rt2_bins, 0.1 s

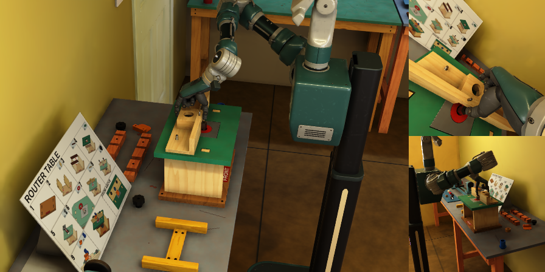R 426 3 243, 0 -4 -100, 100 0 0, 50, tips 15 3 124, 15 92 125, 6 45 62, -10 43 56, -22 42 51. Base. Camera 169 1534 1172, 11 -83 -55, -99 -16 3

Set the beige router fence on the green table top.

0 128 128 131 128 128 128 118 128 127 128 128 129 128 128 128 128 128 128 128 128 128 128 128 128 128
